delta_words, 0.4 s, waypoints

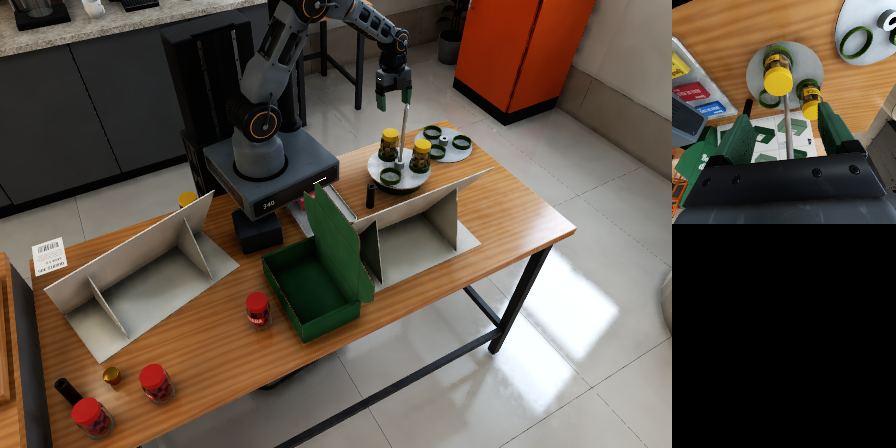R 182 819 1291, 8 98 -18, 91 0 42, 76. Base. Camera 1864, 0 73 69, 100 0 0

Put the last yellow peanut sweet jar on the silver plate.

R left 27 up 94 near 31 tipaway 4 cw 5 tipleft 1 B500500500
